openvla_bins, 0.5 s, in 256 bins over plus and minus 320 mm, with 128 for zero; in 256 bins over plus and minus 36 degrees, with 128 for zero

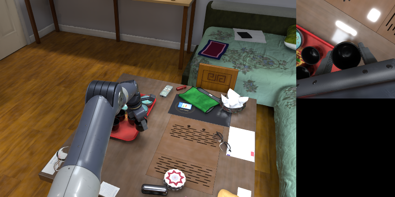R -29 117 1215, 23 71 67, 46 53 -72, 61. Base. Camera 930, 1 -80 -60

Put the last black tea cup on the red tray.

104 126 143 127 121 123 127 128 128 128
